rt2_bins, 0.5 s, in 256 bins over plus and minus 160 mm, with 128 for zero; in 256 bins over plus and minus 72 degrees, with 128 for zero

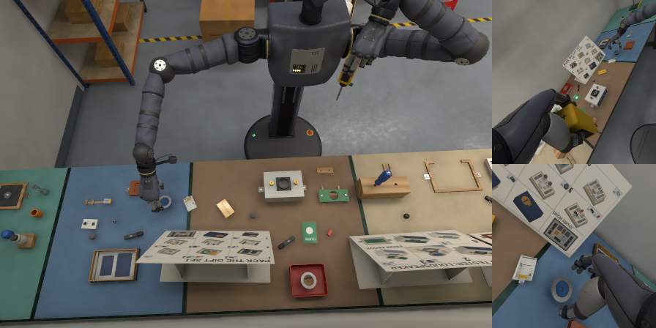R 558 -599 877, 0 0 -100, 100 -1 0, 74, tips 15 2 124, 24 92 125, 6 91 125, -10 40 66, -22 39 60. L 277 101 1264, -2 -4 -100, -87 50 -1, 36, tips 14 -20 124, 24 -70 125, 7 -71 125, -10 -43 56, -22 -42 51. Base. Camera 934 -242 1961, -43 -1 -91, 4 100 -3

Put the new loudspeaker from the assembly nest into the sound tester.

0 129 128 98 128 128 128 58 128 128 128 128 128 128 128 128 128 128 128 128 128 128 128 128 128 128 128 128 128 199 128 128 128 128 128 128 128 128 128 128 128 128 128 128 128 128 128 128
